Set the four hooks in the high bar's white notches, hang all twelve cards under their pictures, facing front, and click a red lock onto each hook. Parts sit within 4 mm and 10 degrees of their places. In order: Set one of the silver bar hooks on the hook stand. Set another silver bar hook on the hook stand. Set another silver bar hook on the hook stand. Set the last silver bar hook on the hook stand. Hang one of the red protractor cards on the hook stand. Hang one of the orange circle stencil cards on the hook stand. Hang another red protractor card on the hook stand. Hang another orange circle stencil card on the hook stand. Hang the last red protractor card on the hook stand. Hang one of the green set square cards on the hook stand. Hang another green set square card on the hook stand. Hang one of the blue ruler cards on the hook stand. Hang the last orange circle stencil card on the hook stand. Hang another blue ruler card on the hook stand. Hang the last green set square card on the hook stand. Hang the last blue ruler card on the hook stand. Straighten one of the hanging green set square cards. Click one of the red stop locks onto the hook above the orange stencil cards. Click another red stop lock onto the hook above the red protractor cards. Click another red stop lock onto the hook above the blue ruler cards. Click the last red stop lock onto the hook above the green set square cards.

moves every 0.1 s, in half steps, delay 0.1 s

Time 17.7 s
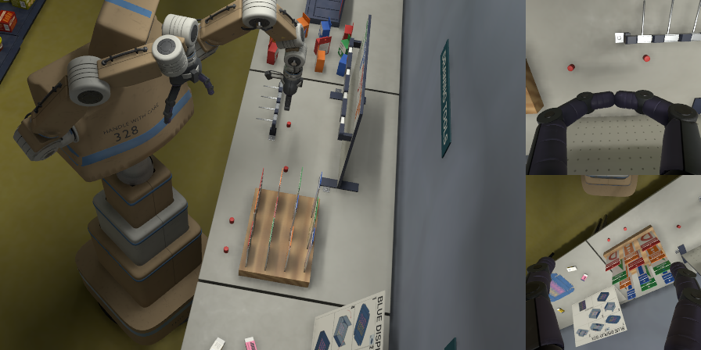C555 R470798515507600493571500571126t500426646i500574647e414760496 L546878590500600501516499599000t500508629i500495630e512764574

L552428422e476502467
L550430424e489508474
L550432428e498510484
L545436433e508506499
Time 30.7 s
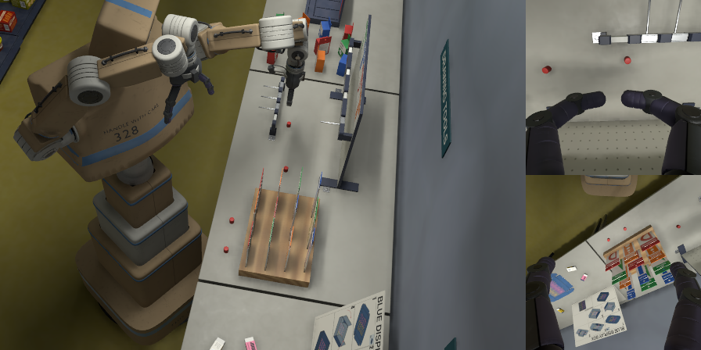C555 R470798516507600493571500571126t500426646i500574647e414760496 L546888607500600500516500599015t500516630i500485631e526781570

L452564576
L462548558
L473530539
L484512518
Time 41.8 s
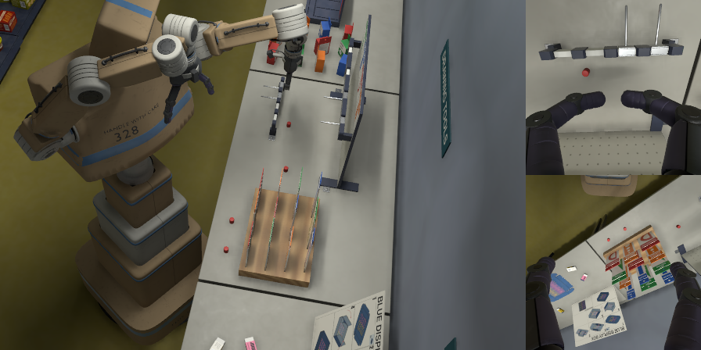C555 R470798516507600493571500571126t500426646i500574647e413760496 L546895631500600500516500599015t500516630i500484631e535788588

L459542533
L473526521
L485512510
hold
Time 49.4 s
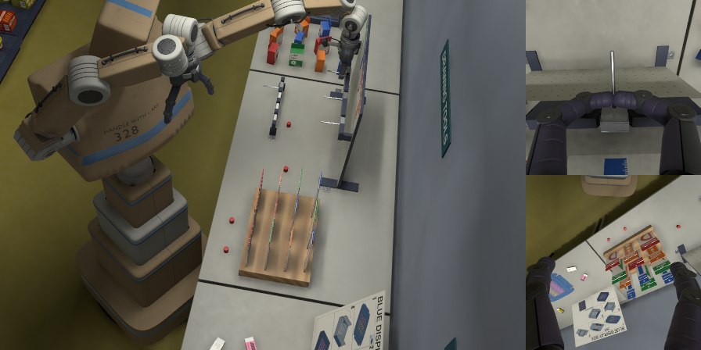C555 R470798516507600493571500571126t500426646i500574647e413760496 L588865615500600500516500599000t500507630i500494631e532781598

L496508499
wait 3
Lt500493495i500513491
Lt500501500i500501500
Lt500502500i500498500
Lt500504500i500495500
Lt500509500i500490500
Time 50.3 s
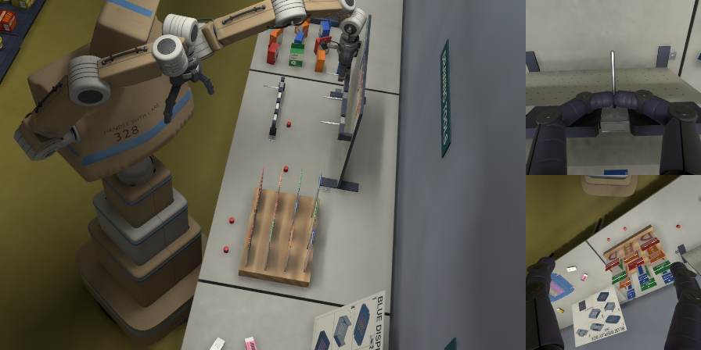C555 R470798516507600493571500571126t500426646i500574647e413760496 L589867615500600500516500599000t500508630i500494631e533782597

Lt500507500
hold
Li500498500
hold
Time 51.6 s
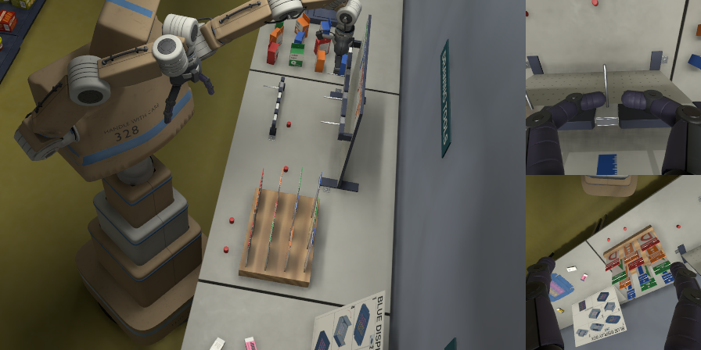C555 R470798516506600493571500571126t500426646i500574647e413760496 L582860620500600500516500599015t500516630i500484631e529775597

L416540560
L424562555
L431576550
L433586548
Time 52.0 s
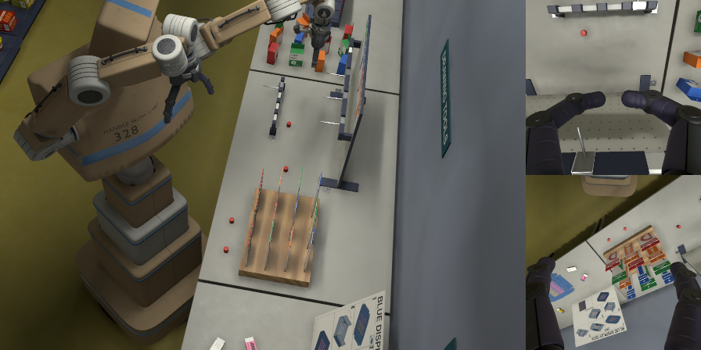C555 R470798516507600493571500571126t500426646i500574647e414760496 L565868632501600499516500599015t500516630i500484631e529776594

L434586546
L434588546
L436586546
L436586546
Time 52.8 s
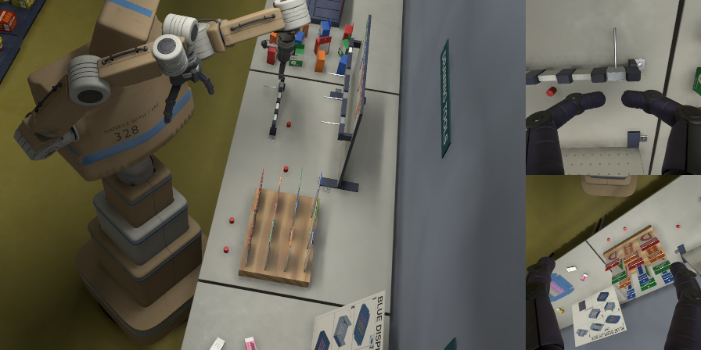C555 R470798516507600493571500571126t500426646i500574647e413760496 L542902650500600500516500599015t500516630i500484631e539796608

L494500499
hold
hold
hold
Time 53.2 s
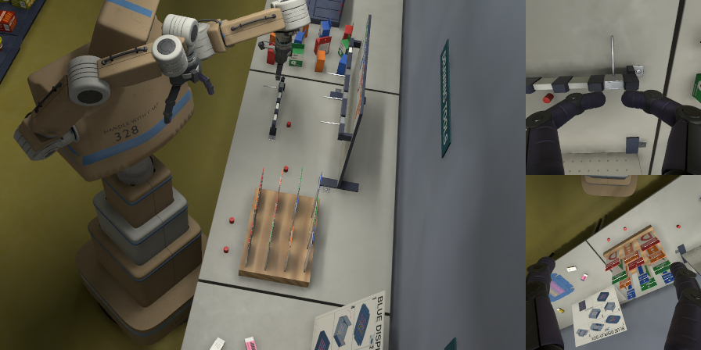C555 R470798516507600493571500571126t500426646i500574647e413760496 L540904651500600500516500599015t500516630i500484631e539797609

L496506501
L494518501
L490536501
L490550501
L490556503
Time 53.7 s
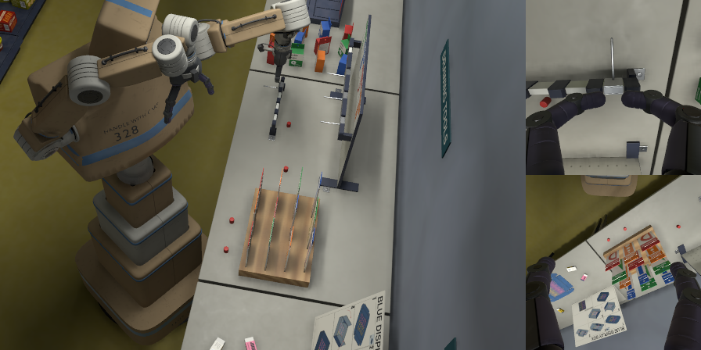C555 R470798516507600493571500571126t500426646i500574647e413760496 L540908651500600500516500599015t500516630i500484631e539800611

L492556501
L494544499
L496534499
L496522499
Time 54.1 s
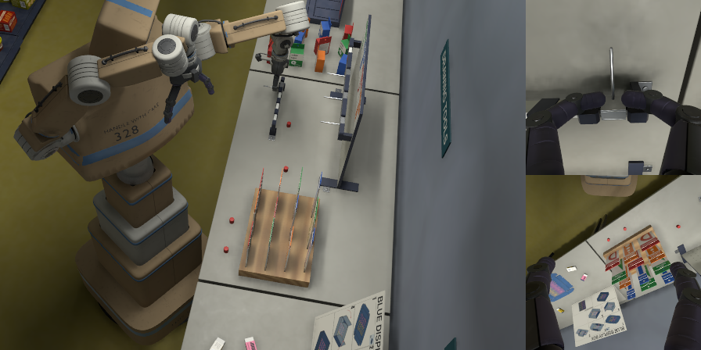C555 R470798516507600493571500571126t500426646i500574647e413760496 L539920651500600500516500599015t500516630i500484631e540807616

L498514500
hold
hold
hold
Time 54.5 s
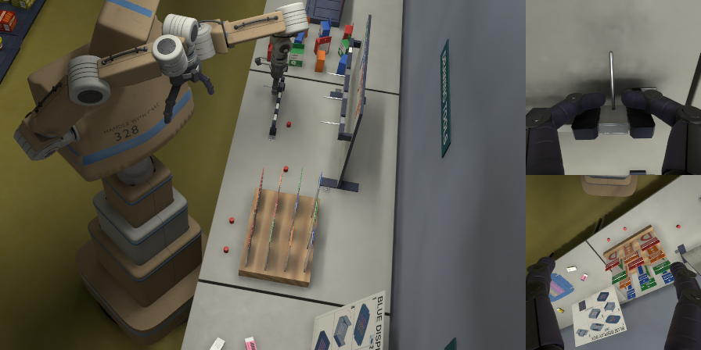C555 R470798516507600493571500571126t500426646i500574647e413760496 L539924651500600500516500599015t500516630i500484631e540810617

Lt500494500i500505500
hold
Li500505500
Lt500497500i500505500
Lt500497500i500505500
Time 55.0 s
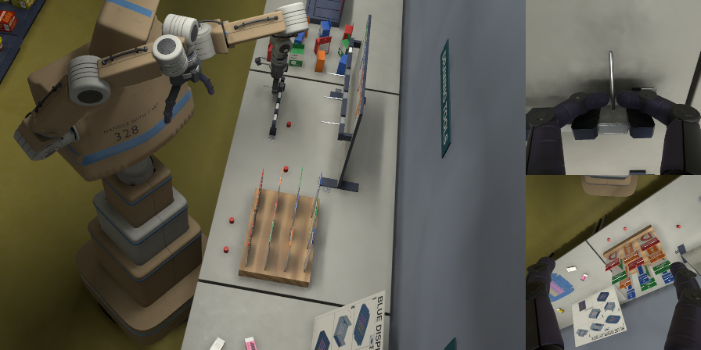C555 R470798516507600493571500571126t500426646i500574647e413760496 L539924651500600500516500599006t500511630i500489631e540810617

Lt500497500i500505500
Lt500496500i500505500
Lt500499498i500505497
Lt500493495i500513491
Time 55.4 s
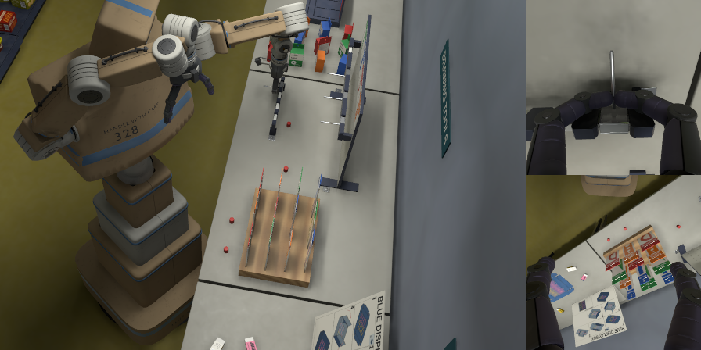C555 R470798516507600493571500571126t500426646i500574647e413760496 L539924651500600500516500599000t500508630i500492632e540810617

Lt500488490i500521483
Lt500490493i500517488
Lt500489493i500518488
Li500519487
hold
Lt500489492
L498494500
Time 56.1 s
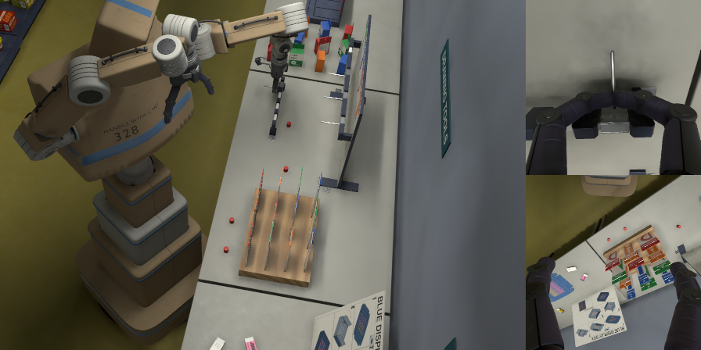C555 R470798516507600493571500571126t500426646i500574647e414760496 L539924651500600500516500599000t500508629i500494630e540810617

L498484500
L498466500
L496448499t500488491i500520485
L502432498
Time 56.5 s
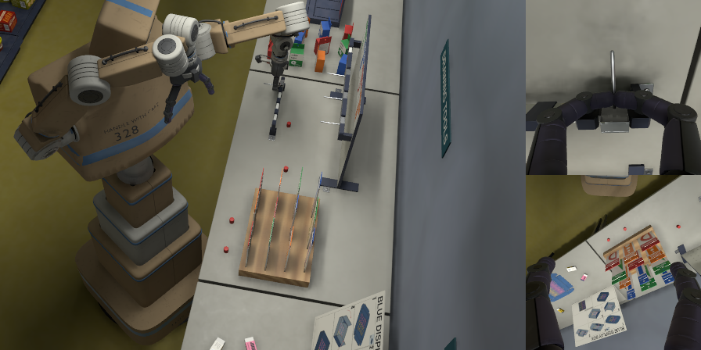C555 R470798516507600493571500571126t500426646i500574647e414760496 L539920651500600500516500599000t500508629i500494630e540808616

L508420497t500487491i500521484
L523414495
L539408493t500486490i500522483
L554406491
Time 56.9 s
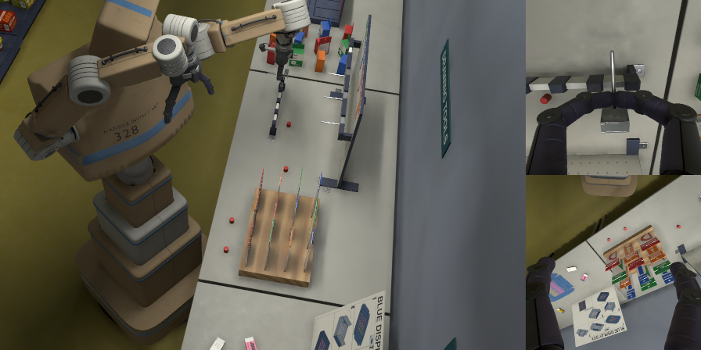C555 R470798516507600493571500571126t500426646i500574647e413760496 L542904650500600500516500599000t500508629i500494630e539799610

L564402490
L566402488
L568400489
L568402489
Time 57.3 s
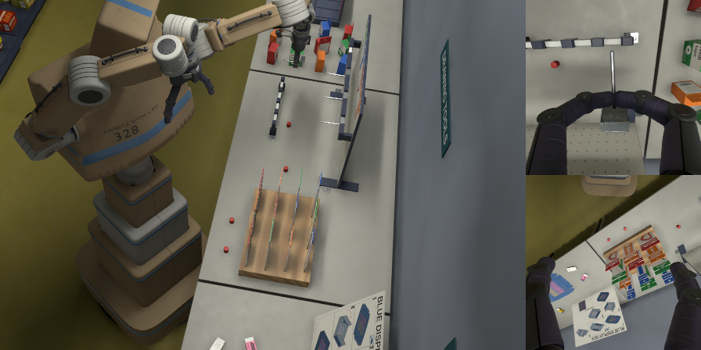C555 R470798516507600493571500571126t500426646i500574647e413760496 L556884648500600500516500599000t500507629i500494631e536788604

L566404488
L564406488
L560412490
L550426490
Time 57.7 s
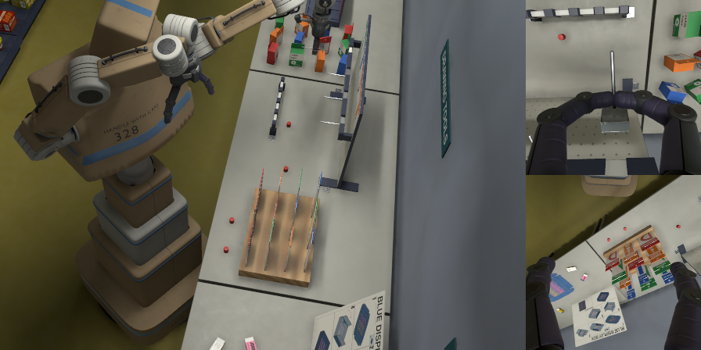C555 R470798516507600493571500571126t500426646i500574647e413760496 L570865646500600500516500599000t500507629i500494631e531779606

L533448494
L519468496
hold
hold
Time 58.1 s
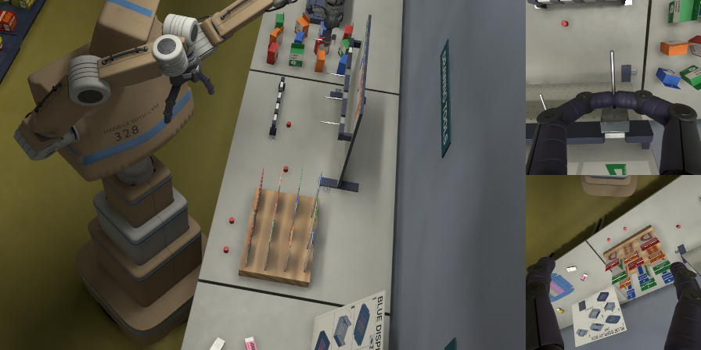C555 R470798516507600493571500571126t500426646i500574647e413760496 L577856645500600500516500599000t500507629i500494631e528776612

hold
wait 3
L494498497
hold
hold
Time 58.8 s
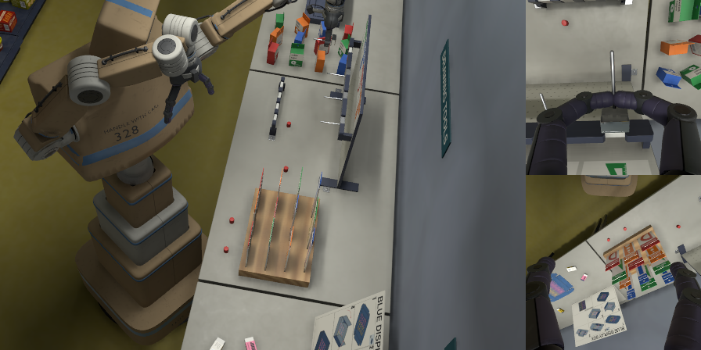C555 R470798516507600493571500571126t500426646i500574647e413760496 L577856645500600500516500599000t500507629i500494631e528776612

hold
L510498497
L527500495
L547502492
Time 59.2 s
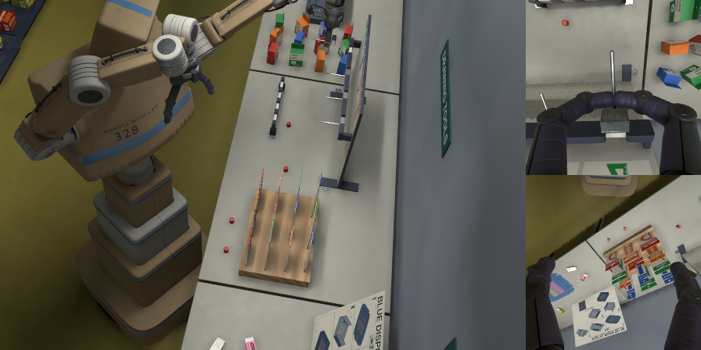C555 R470798516507600493571500571126t500426646i500574647e413760496 L578856644500600500516500599000t500507629i500494631e528777613

L560506488502500500500
L552510489
L533512492
L515508496
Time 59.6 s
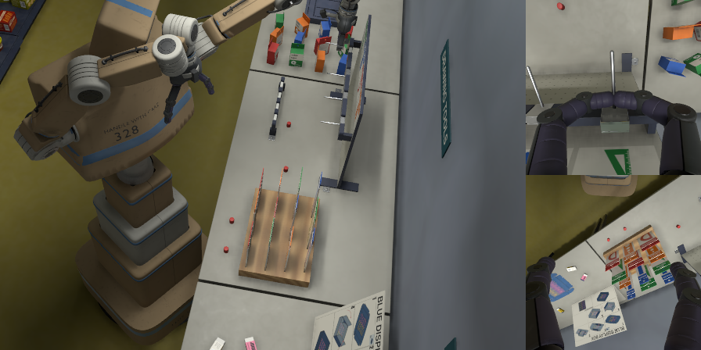C555 R470798516507600493571500571126t500426646i500574647e413760496 L589858643499600501516499599000t500507629i500494631e531785620

L504506499
L500502498500500498500
L500498498
L500496498500500498500
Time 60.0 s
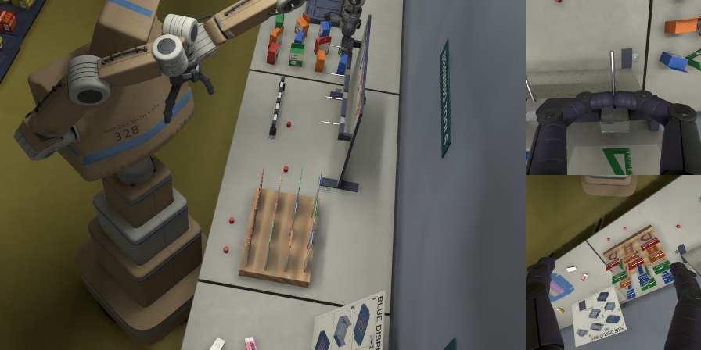C555 R470798516507600493571500571126t500426646i500574647e413760496 L592860642499600501516499599000t500507629i500494631e532789621

L500498500
L498502500
L496508499
L494518499
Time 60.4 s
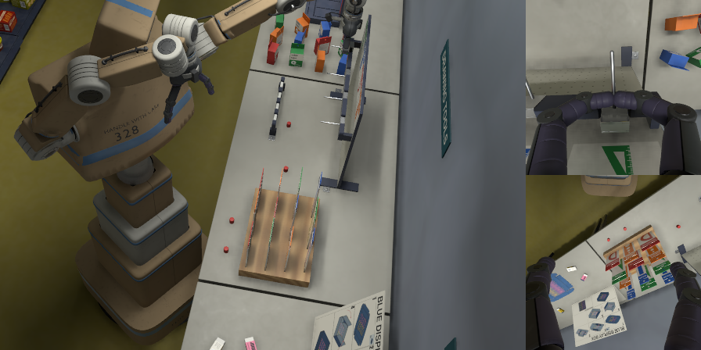C555 R470798516507600493571500571126t500426646i500574647e413760496 L593861642500600501516499599000t500507629i500494631e533789621

L494526499
L494522499
L494516499
hold
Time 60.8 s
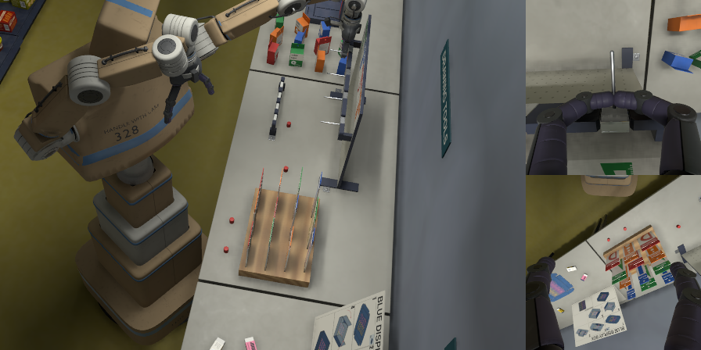C555 R470798516507600493571500571126t500426646i500574647e413760496 L593866642500600501516499599000t500507629i500494631e534791620

hold
hold
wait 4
Lt500493495i500512492
Lt500500499i500501500
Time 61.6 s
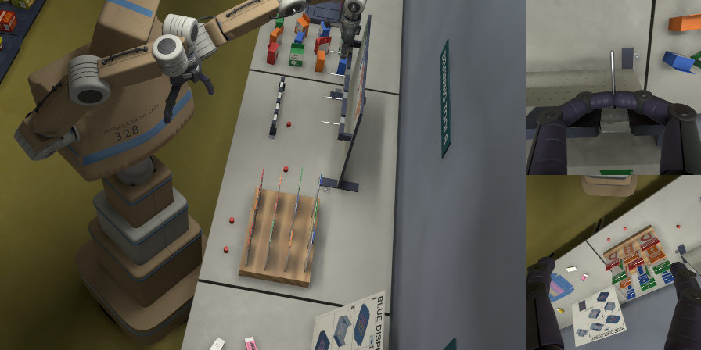C555 R470798516507600493571500571126t500426646i500574647e413760496 L593867642500600501516499599000t500507629i500494631e534791620

Lt500502500i500498500
Lt500504500i500496500
L494496499t500509501i500489500
Lt500507500i500491500
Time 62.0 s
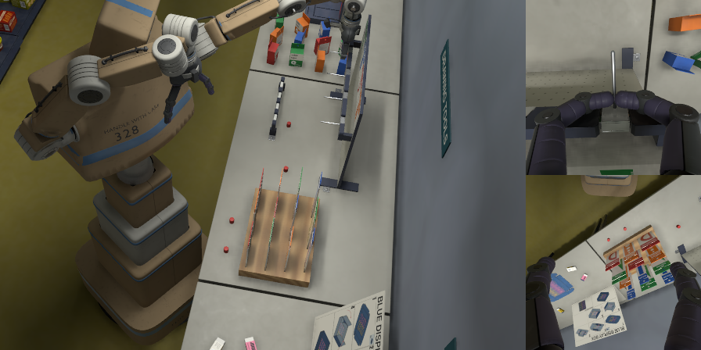C555 R470798516507600493571500571126t500426646i500574647e413760496 L593867642500600501516499599002t500510629i500492631e534791620

Lt500504500
L494496499i500498500
hold
hold
L494492499
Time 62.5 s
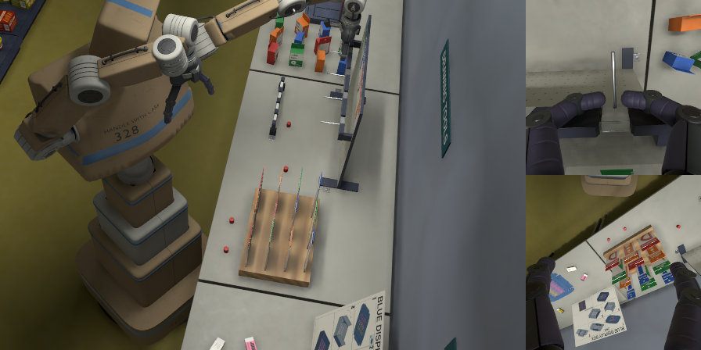C555 R470798516507600493571500571126t500426646i500574647e413760496 L593867642500600501516499599015t500516630i500484631e534791620

L494484499
L490474499
L484464500
L471462502
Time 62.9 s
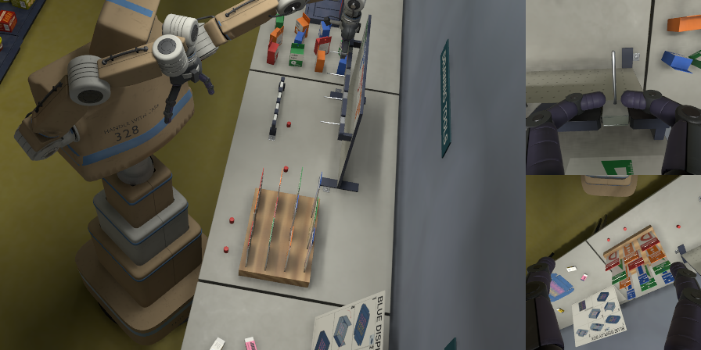C555 R470798516507600493571500571126t500426646i500574647e413760496 L592864642500600501516499599015t500516630i500484631e533790620

L459466505
L455476506
L459486505
L469494504
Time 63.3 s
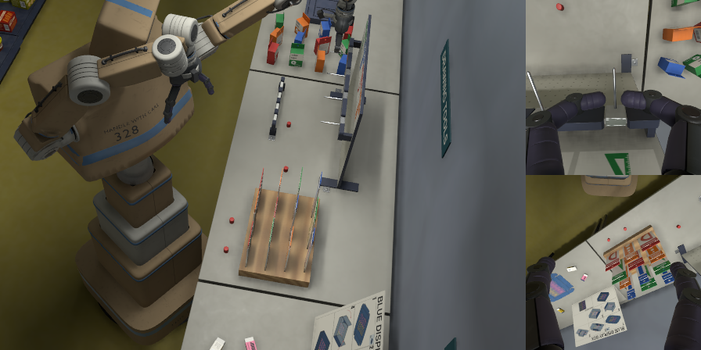C555 R470798516507600493571500571126t500426646i500574647e413760496 L585858643501600501516499599015t500516630i500484631e530782617

L484496502
hold
hold
hold
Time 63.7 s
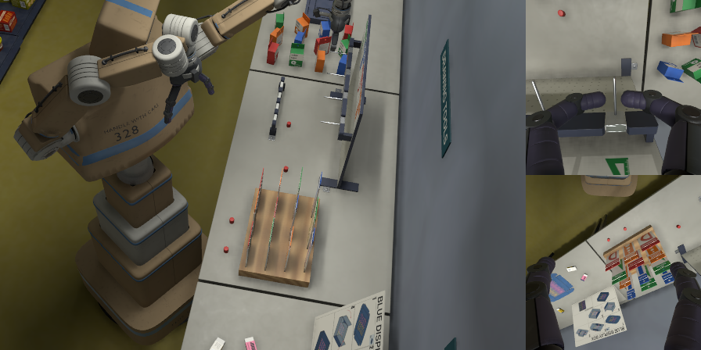C555 R470798516506600493571500571126t500426646i500574647e413760496 L583858644500600501516499599015t500516630i500484631e529780615

Lt500500501
Lt500507507i500493506
Lt500524516i500476516
Lt500543517i500460517
Lt500549510i500453511
Lt500534502i500461502
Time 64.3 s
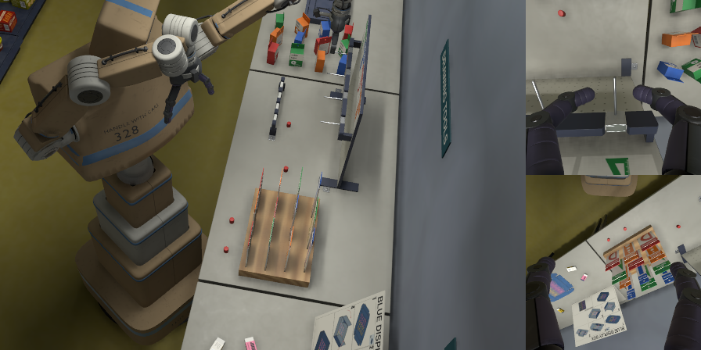C555 R470798516507600493571500571126t500426646i500574647e413760496 L583858643500600501516499599056t500537645i500465645e529780615

Lt500519497i500477498
hold
hold
hold
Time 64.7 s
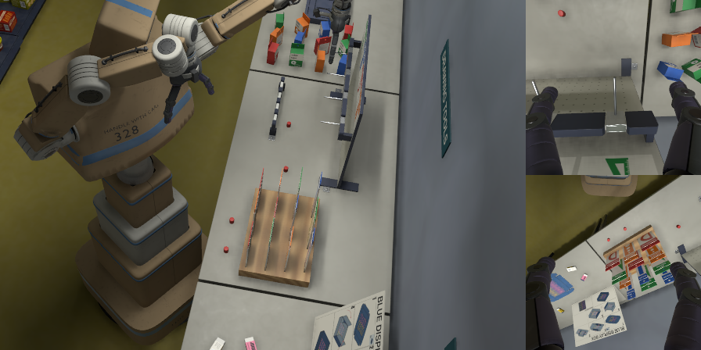C555 R470798516507600493571500571126t500426646i500574647e413760496 L583858643500600501516499599126t500573646i500427647e529780615

B496495500
B488485500
L490494499 B479474500
B471465500
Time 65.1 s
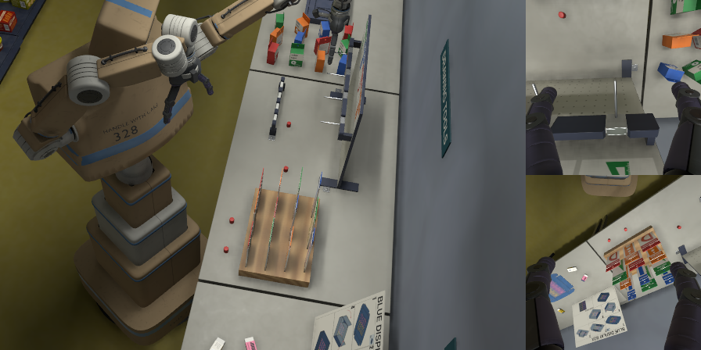C555 R469798516506600493571500571126t500426646i500574647e410760496 L581859643500600501516499599126t500574646i500426647e526779614

B465458500
B462454500
B460451500
B460451500
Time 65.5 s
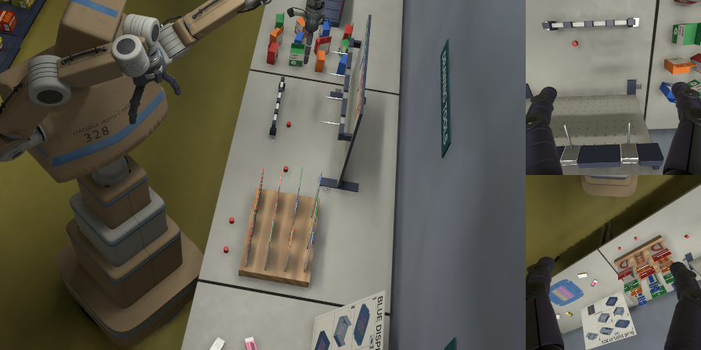C555 R445797513507600493571500571126t500426646i500574647e389759494 L558857641500600501516499599126t500574646i500426647e505779612

B465457500
B469462500
B476471500
B485481500
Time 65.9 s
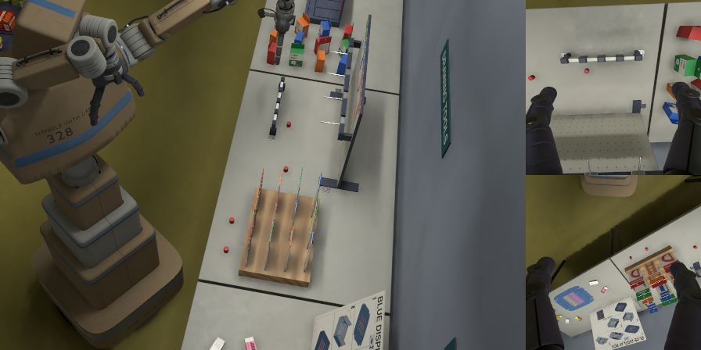C555 R422798511507600493571500571126t500426646i500574647e367760491 L535857639500600501516499599126t500574646i500426647e482780610

hold
hold
hold
hold
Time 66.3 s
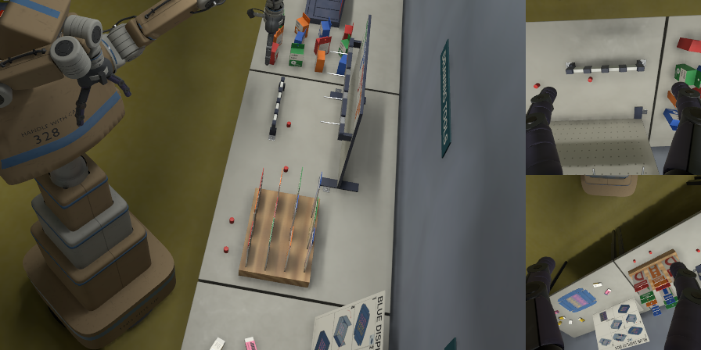C555 R417798510507600493571500571126t500426646i500574647e361760491 L529858638500600501516499599126t500574646i500426647e476780610

hold
hold
hold
hold
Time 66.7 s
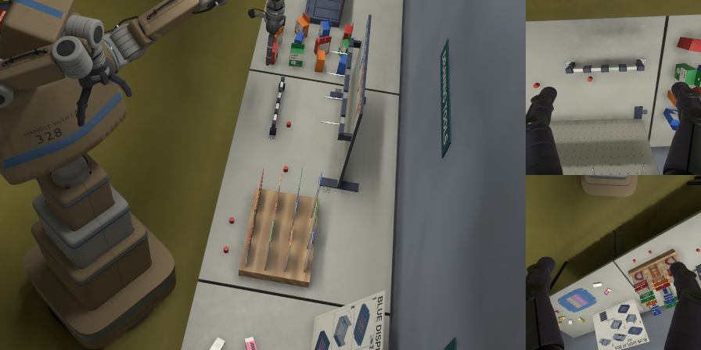C555 R417798510507600493571500571126t500426646i500574647e360760491 L529858638500600501516499599126t500574646i500426647e476779609

L498498500
hold
L494496501502500500500
L491500505504500501500
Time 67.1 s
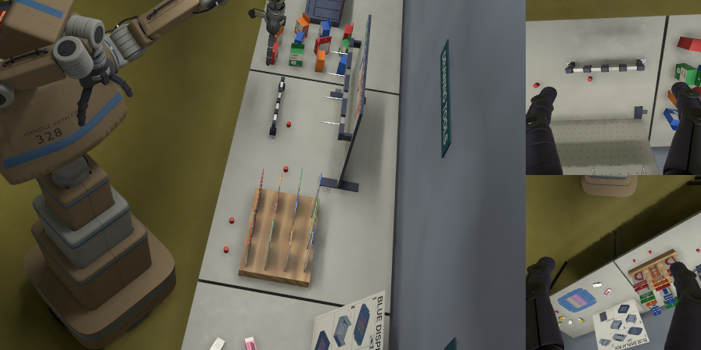C555 R417798510506600493571500571126t500426646i500574647e360760491 L529858638500600501516499599126t500574646i500426647e476780609

R494498499 L489504507506498501500
L489508511508498499500
L488510515512498500500
L486512516514498500500
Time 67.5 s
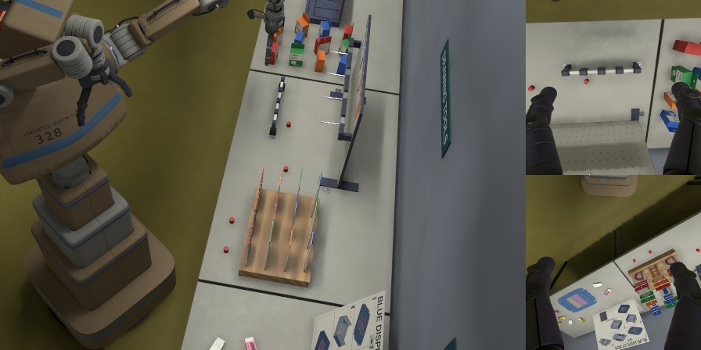C555 R417798510507600493571500571126t500426646i500574647e360760491 L528859640500600505515495599126t500574646i500426647e477780606

L483510520518498500500e519520462
L483510524520496501500e522528456
L483508526522496499500e523532450
L482506528525498497500e519532444
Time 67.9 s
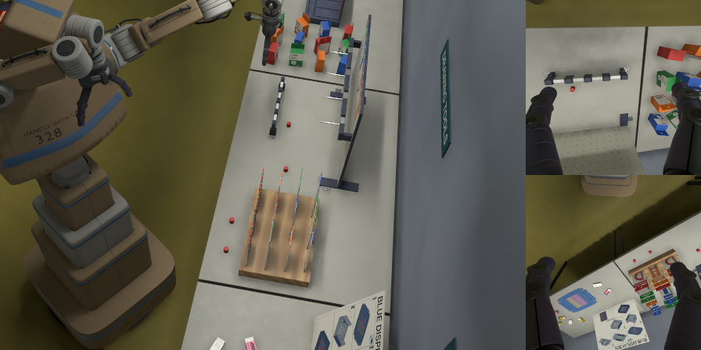C555 R417798510507600493571500571126t500426646i500574647e360760491 L526862644499599517513484598126t500574646i500426647e480783598

L480500528527500495500e518538438
L482496528529500494500e519550434
L487490524531502492500e517560432
L493484521534506490500e513570429
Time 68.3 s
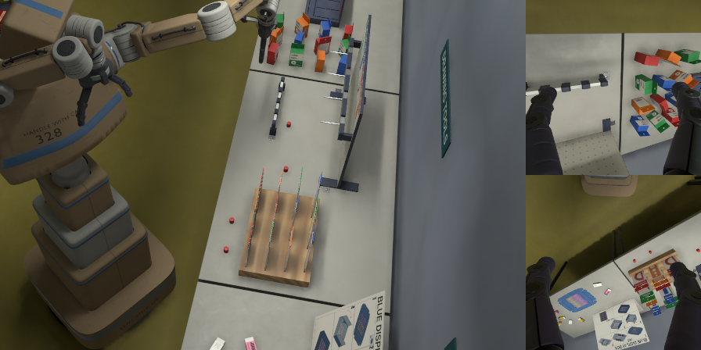C555 R417798510507600493571500571126t500426646i500574647e360760491 L523863650502594535511465593126t500574646i500426647e484790585

L498478516534510486500e508580426
L505474509536512485500e503594430
L512470500537516481500e496606435
L521464493537520477500e489614444
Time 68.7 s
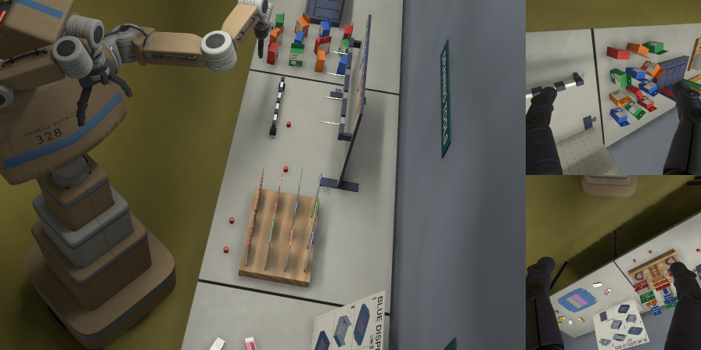C555 R417798510507600493571500571126t500426646i500574647e360760491 L524859654513582556512443581126t500574646i500426647e485806570

L530458488538522473500e482618455
L541450481537524466500e477624475
L552444470533528460500e472630494
L563442452530536457500e468632514
